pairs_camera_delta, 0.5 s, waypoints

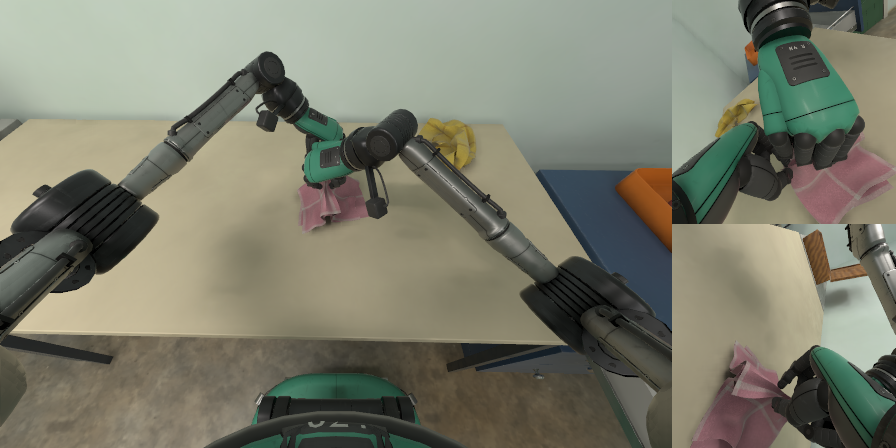R -24 -85 543, 1 14 99, -100 -1 1, 4, tips 15 33 125, 16 60 126, 7 44 68, -10 41 60, -21 40 54. L -21 -130 574, 0 59 81, -100 -1 1, 0, tips 14 -40 122, 17 -55 123, 7 -45 63, -10 -43 56, -22 -42 51. Base. Head 0 45. Camera 1254, 0 -58 -81

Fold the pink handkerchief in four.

R: position x=+0 y=+1 z=-2 grip=+33 thumb thumb_x=+0 thumb_y=-22 thumb_z=+0 index index_x=-2 index_y=+23 index_z=-1 middle middle_x=+0 middle_y=+0 middle_z=+7 ring ring_x=+0 ring_y=-1 ring_z=+7 little little_x=+1 little_y=+0 little_z=+4 | L: position x=+0 y=-2 z=-2 thumb thumb_x=+4 thumb_y=-19 thumb_z=-8 index index_x=+2 index_y=+17 index_z=-8 middle middle_x=+0 middle_y=+0 middle_z=+1 ring ring_x=+0 ring_y=+0 ring_z=+0 little little_x=+0 little_y=+0 little_z=+0 | base forward=+0 left=+0 turn_left=+0.0
